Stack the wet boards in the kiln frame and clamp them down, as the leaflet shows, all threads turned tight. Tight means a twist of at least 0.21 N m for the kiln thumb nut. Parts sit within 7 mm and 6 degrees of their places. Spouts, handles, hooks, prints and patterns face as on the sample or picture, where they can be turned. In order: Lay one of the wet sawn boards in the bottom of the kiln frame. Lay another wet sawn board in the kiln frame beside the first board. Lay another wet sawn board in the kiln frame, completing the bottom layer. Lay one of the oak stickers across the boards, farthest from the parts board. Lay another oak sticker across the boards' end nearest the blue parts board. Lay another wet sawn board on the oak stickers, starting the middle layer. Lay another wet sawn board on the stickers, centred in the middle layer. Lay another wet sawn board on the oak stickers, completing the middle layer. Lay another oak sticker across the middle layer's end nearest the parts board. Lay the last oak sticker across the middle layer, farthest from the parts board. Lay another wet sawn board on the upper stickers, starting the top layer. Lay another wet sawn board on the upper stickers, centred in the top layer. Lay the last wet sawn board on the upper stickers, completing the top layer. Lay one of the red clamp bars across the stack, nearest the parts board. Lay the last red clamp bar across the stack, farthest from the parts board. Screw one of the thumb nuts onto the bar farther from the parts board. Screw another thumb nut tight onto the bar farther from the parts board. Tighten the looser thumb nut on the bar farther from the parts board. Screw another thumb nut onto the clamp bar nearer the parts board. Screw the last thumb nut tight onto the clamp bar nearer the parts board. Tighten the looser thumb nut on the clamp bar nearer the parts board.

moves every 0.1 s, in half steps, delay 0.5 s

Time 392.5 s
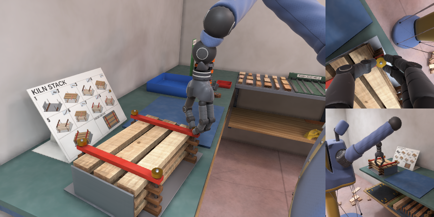C523 R533586423500600500535500406016t500481675i515519677m485519677e598456499

R505498496502594499500e500508506
R503498495500594500500
R503498495500594500500e501512510
R503498495500596500500
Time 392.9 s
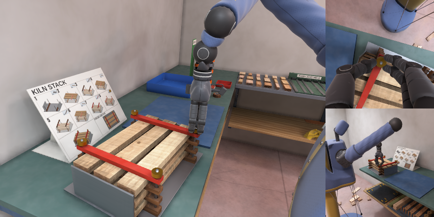C523 R534586423500600500466500406016t500481675i515520677m485519677e598458501

R502498493502586499500t500509497i500492498m500493498e497508505
R502498496502570499500t500499500i500499500m500499500
R502498496t500498500i500501500m500501500
R500498497500488500500t500498500i500503500m500503500
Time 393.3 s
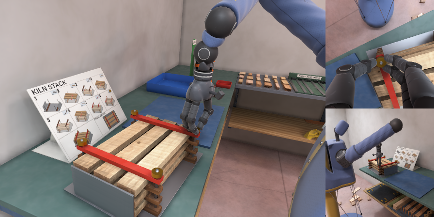C523 R534586423500600500413500450016t500481675i515520677m485519677e598460502

R499498498500446500500t500497500i500503500m500503500e506498500
R499498498500420500500m500503500
R497498497500408500500i500502500m500502500e504494499
R499498498500406500500
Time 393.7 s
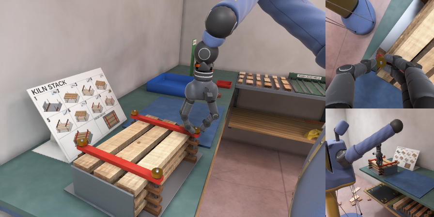C523 R535586422500600501400500497019t500479676i515521678m485520678e597461502

R499498498500406500500t500499500m500502500e504494499
R499498498500404500500t500498500i500501500
R497498497500404500500t500498501i500501500e503492497
R499498496500406500500t500498501m500502501
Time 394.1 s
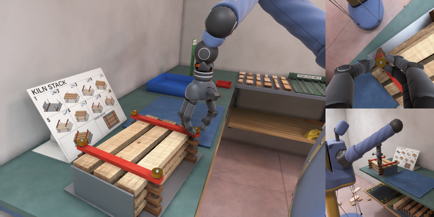C523 R534586423500600500415500448025t500476676i515524678m485523677e597460501

R499496496500406500500e505492496
R497498497500406500500t500499500
R497498497500406500500e503494497
R499498496500404500500
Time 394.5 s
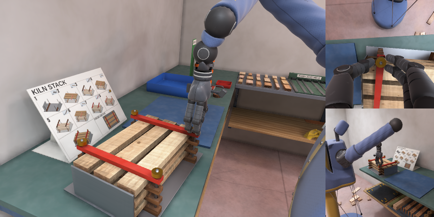C523 R534586423500600500469500405028t500474676i515525678m485525678e597458500

R499498496501406502500e503492497
R499498496501406502500
R500496497500404500500e505490496
R499498496500402500500
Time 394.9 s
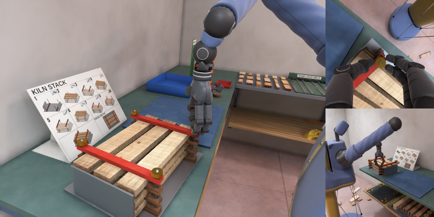C523 R534586423501600500538500407030t500473676i515526678m485526678e597456499

R500498494500402500500e503492497
R500498494500402500500
R502498496500402500500e505492496
R502498496500400500500
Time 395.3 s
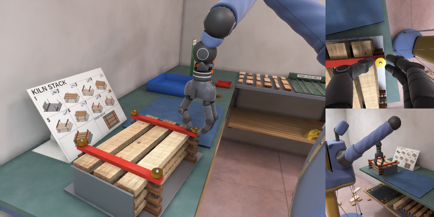C523 R533586422500600501589500454030t500473676i515526678m485526678e597453497

R500496494500400500500e506490495
R500496494500402500500
R502498496500402500500e505492496
R503500497500400500500
